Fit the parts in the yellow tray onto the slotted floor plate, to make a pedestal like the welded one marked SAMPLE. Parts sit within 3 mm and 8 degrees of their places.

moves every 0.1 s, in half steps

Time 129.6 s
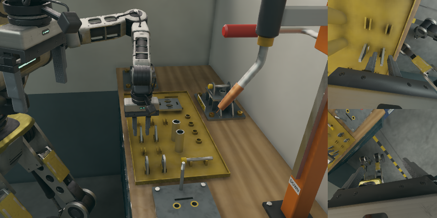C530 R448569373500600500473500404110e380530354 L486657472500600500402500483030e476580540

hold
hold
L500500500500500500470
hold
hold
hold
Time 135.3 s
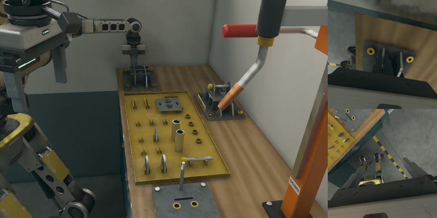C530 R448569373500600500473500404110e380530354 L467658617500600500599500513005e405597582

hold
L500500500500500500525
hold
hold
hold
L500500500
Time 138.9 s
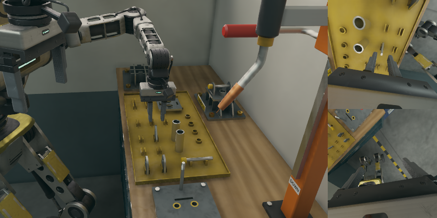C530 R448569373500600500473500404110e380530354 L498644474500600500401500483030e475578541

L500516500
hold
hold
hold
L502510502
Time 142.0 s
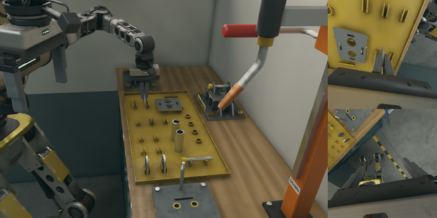C530 R448569373500600500473500404110e380530354 L485650530500600499401500485005e435587578

L467500635
L467500637502502500500
L465500638e398522509
L468500627e421524500
L473500608
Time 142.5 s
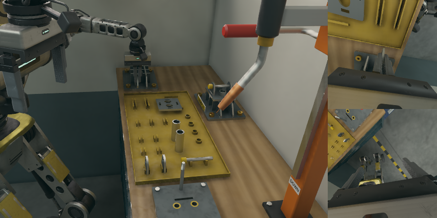C530 R448569373500600500473500404110e380529354 L475650566500600499401500486005e407593583

L480502581
L488506550
L497512523
L501520506
L500518500
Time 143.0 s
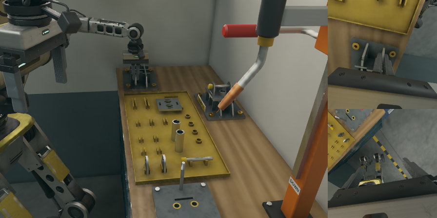C530 R448569373500600500473500404110e380529353 L473654575500600500401500486005e401593583

L500510500
L500502500
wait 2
L500500500
L499504504
L497508506
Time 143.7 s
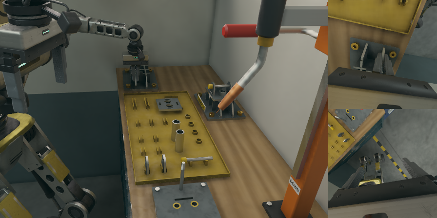C530 R448569373500600500473500404110e380529353 L473655576500600500401500486005e401593583

L499508504
L500508502
L502506502
L504502501
hold
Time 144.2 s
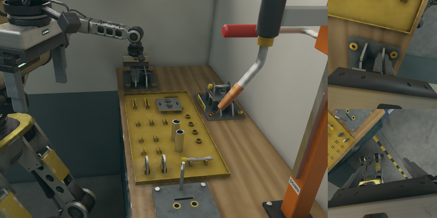C530 R448569373500600500473500404110e380529353 L473657576500600500401500486005e402593583

L504500499
L502502500
L500506500
L500508500
L500508500
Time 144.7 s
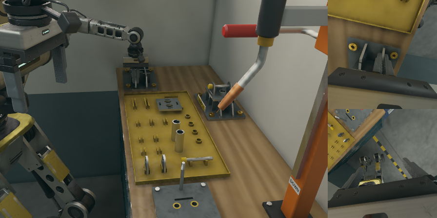C530 R448569373500600500473500404110e380529353 L473658576500600500401500486005e402593583

L500506500
hold
hold
L500502500500500500525
hold
hold
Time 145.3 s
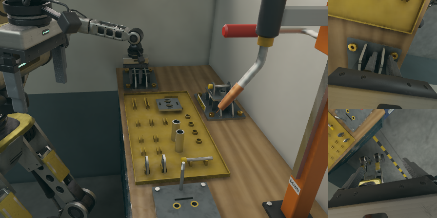C530 R448569373500600500473500404110e380529353 L473658576500600500401500486030e402593583

hold
L500492500e498506500
L500476500e496510499
L500454500
L502434498
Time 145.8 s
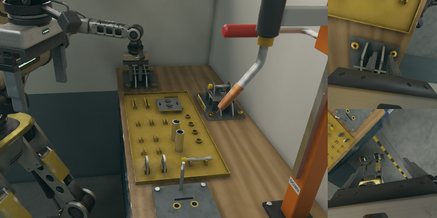C530 R448569373500600500473500404110e380529354 L473655576500600500401500486030e401594582

L507438491
L519460477496500501500
L539482457494500501500
L558494436492502499500
L574500418492502497500
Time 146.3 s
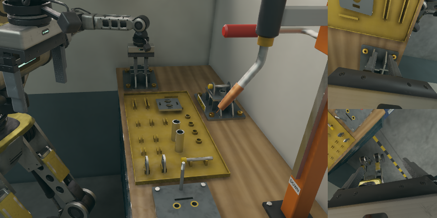C530 R448569373500600500473500404110e380529353 L481643567501600496401500487030e410591583

L583502409492500497500
L587500404490500499500
L585500405492500499500
L577500411494500499500
L563500427496500499500
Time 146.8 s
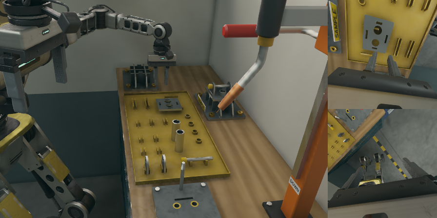C530 R448569373500600500473500404110e380529353 L504644542501599489401500487030e437585578

L548502450
L527506472
L511514489
L504520498
L502518500
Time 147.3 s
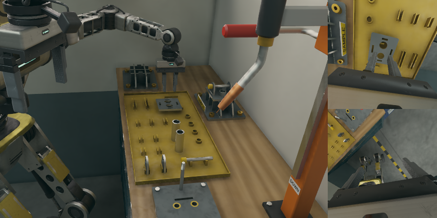C530 R448569373500600500473500404110e380529353 L511646534502599488401500487030e446585573

hold
hold
hold
L500504500500500500540
L500510500500500500540
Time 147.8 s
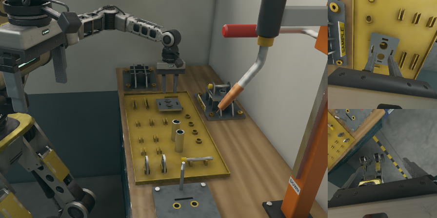C530 R448569373500600500473500404110e380529353 L511648534502599488401500487047e446585573

L500522502500500500540
L500530502500500500540
L500540500
L500546498
L498544500
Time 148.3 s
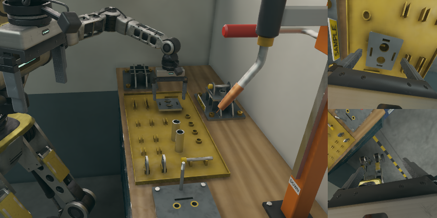C530 R448569373500600500473500404110e380529353 L511657534502599488401500487110e447586573

L498534500
L500522500
L502514500
hold
L500502500
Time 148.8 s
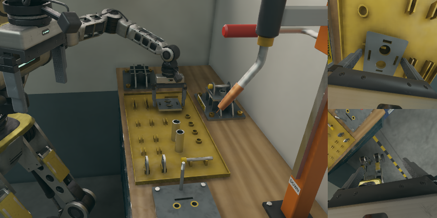C530 R448569373500600500473500404110e380529353 L511663534502599488401500487110e448587572

hold
hold
L500500500500500500460
L500500500500500500460
L500500500500500500460
L500500500500500498490
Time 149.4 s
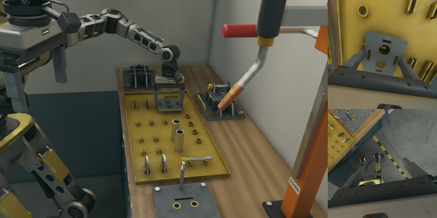C530 R448569373500600500473500404110e380529353 L511663534502599488401500487095e448587572

L500488500500500498490
L500470500500500500490
L499442504
L494412515
L480416537502500500500
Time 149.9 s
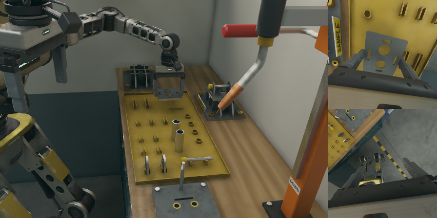C530 R448569373500600500473500404110e380529353 L510649537502599489401501487095e445586574

L464446565504500501500
L449474591506500501500
L441488610506500501500e419516528
Re500504502 L434496617506500501500e416524525
L435498621508500501500e417526517
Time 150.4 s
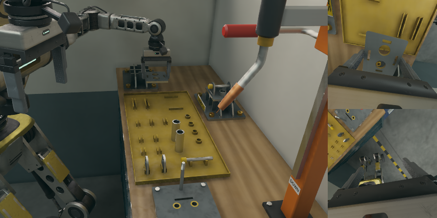C530 R448569373500600500473500404110e380530354 L494644565501600494401501487095e425589581

L435496619508500501500
L433498619506498503500
L440498611506498503500
L450496595
L462496569
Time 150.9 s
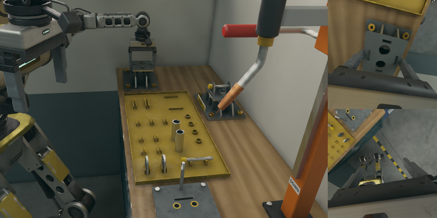C530 R448569373500600500473500404110e380529354 L478645594500600499401500486095e408592583

L477496541
L490500517
L499506504
L500508500
hold
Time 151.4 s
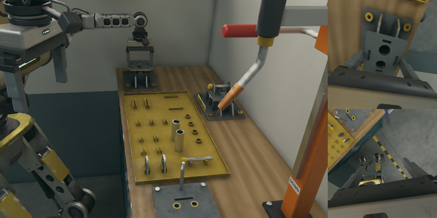C530 R448569373500600500473500404110e380529354 L476647598500600499401499486095e406593583

hold
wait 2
L500498500
L500500500
L500502498
L502502498
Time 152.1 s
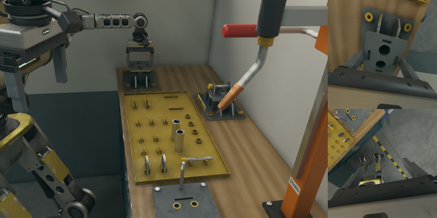C530 R448569373500600500473500404110e380529354 L476647597500600499401500486095e406593583

L500502500
L500502500
L500504500
L500502502
L498498502
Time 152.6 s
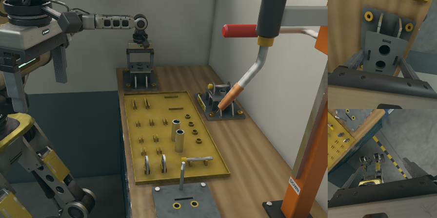C530 R448569373500600500473500404110e380529354 L477649598500600500401500486095e406593583

L499498504
hold
L500498500
L500502498
L500506498
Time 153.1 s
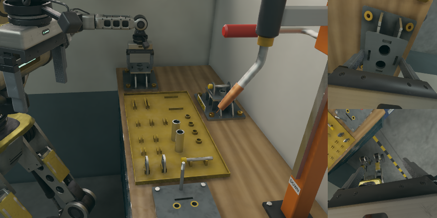C530 R448569373500600500473500404110e380529354 L476650598500600499401499486095e406592583

L500504498e496508499
L500500500
hold
hold
L500502500500500500514
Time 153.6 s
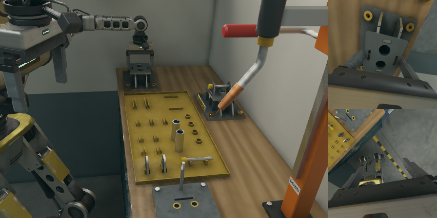C530 R448569373500600500473500404110e380529354 L476651598500600499401500486095e406593583

L500502500500500500508
hold
hold
L500496498
L500482498
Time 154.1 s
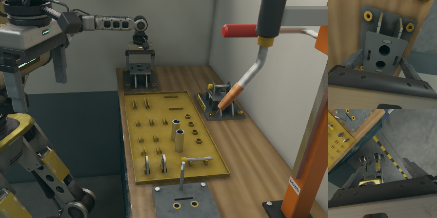C530 R448569373500600500473500404110e380529354 L477650598500600499401500486103e406593583

L500462498
L504434485
L512414466
L522424435
L529450410e530498500
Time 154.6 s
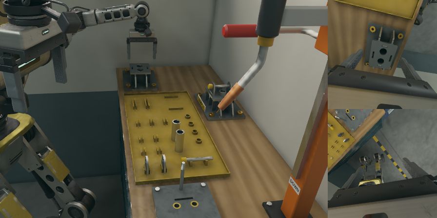C530 R448569373500600500473500404110e380529354 L480632587500600500401500486103e408591583

L534476391500498500500e540498499
L539492378e550490498
L542500374
L542502374
R500500500 L540500374
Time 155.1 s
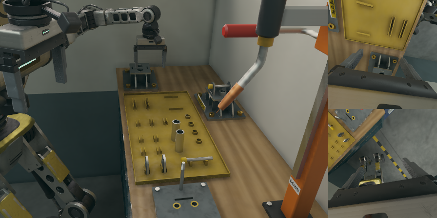C530 R448569373500600500473500404110e380530354 L491630554500600500401500485103e423588582

L540500374498498500500
L540500374
L540500374
L540500374e594472448
L541500376500498500500
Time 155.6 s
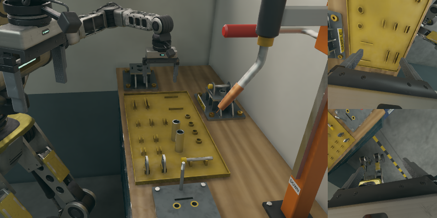C530 R448569373500600500473500404110e380530354 L502630519500600500401500484103e448582572

L541498376
L541502376
L541500376
L539500380e569486407
L533500395e553486413
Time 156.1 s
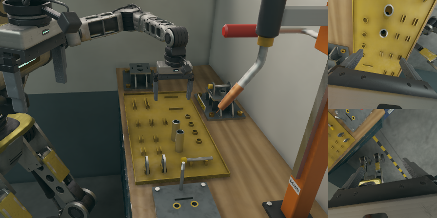C530 R448569373500600500473500404110e380529354 L512631486499600500401499483103e471578548

L528500418
L518498449
L509500475
L505508491
L502514500
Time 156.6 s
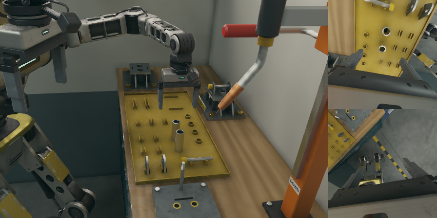C530 R448569373500600500473500404110e380530354 L516632476500600500401500483103e477577537

hold
hold
L500500500500498500500
hold
hold
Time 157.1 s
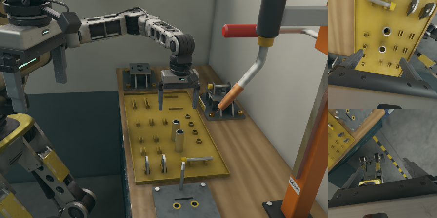C530 R448569373500600500473500404110e380530354 L516632476500600500402500483103e477578537

L500506500500500500460
L500512500500500500460
L500522500500500500460
L500532500500500500475
L500544500
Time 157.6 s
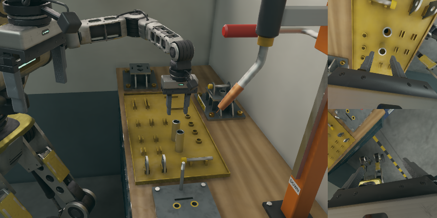C530 R448569373500600500473500404110e380530354 L516637476500600500402500483046e477580537

L500550500
L500544502
L500536500
L500526500
L502516500e501498496
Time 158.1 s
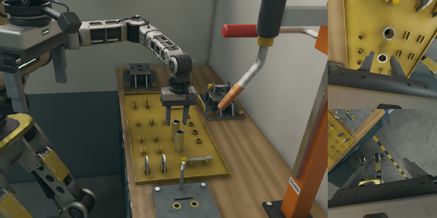C530 R448569373500600500473500404110e380530354 L516648476500600500402500483046e478585537

Le500496500
hold
hold
hold
L500500500500500500460
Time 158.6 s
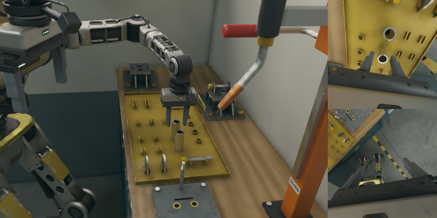C530 R448569373500600500473500404110e380529353 L516649476500600500402500483046e478584537

L498500500500500500460
L500500500500500500460
L500500500500500500490
L500498500500500500490
L500482500500500500490
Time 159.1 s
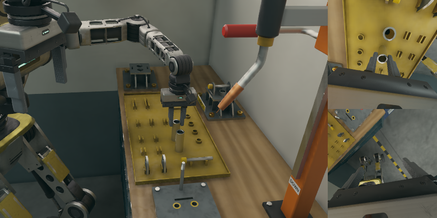C530 R448569373500600500473500404110e380529353 L516648476500600500402500483027e478584537

L500458502
L497426510
L491408525
L483424555502502500500e474466546
L474454582504502501500e462482565
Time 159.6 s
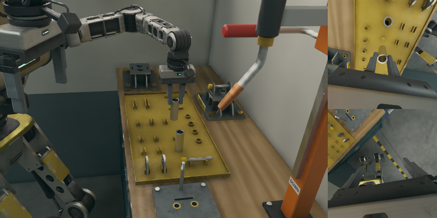C530 R448569373500600500473500404110e380529354 L513630485500600501401501483027e474577543

L466478609e446500585
L459492624504500501500e431504593
L458500630504502501500
L458500630504502501500
L458498632504502501500
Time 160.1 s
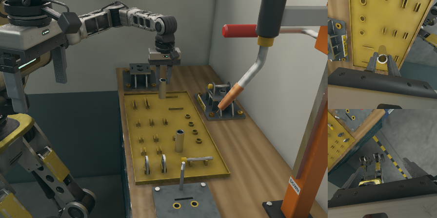C530 R448569373500600500473500404110e380530354 L502628519500600504401500484027e455580567

L458500632504502501500
L460500632506500501500
L458500632
L458500632504502499500
L458500632506502501500
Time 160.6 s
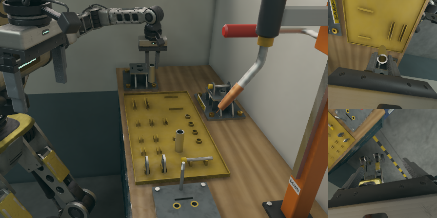C530 R448569373500600500473500404110e380530354 L491628555499600507401500486027e429587580

L460498632
L460500632504502501500e433526509
L458500632506502499500
L460500626
L464500613504500501500e464494503
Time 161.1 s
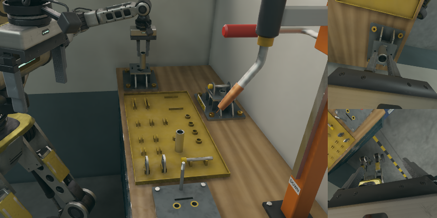C530 R448569373500600500473500404110e380529353 L479629590499599510401500486027e411593583

L473498592
L484498561
L492500531
L498506512
L501512504
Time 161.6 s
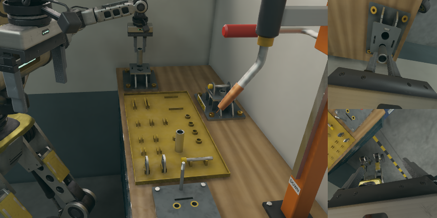C530 R448569373500600500473500404110e380529354 L476630601498599512401500487027e408591583

hold
L500502500
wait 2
L500500500
L501504504
L501508504
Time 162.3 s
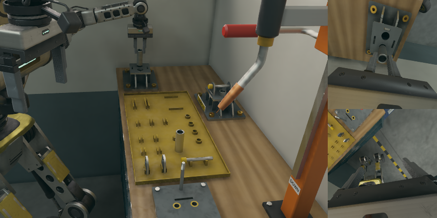C530 R448569373500600500473500404110e380529354 L476631602498599512401500487027e407591583

L500508502
L500508498
L499504496
L499502496498500498500
L500500500494500499500
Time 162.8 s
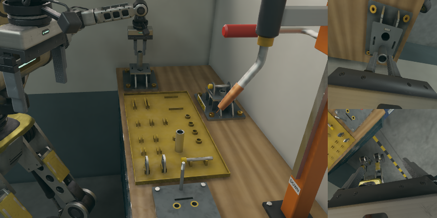C530 R448569373500600500473500404110e380529354 L476633602499599511401500487027e407591583

L501502506490500499500
L501502508488500498500
L499502508488500498500
L499502506490500497500
L501506504
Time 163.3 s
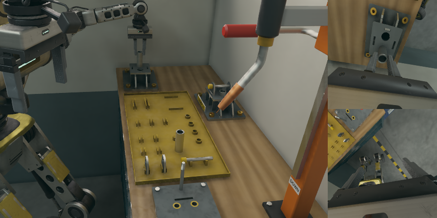C530 R448569373500600500473500404110e380529354 L476634603500600500401500487027e408592583

L500508502
L500510500
L500510500
L500510500
L500510500
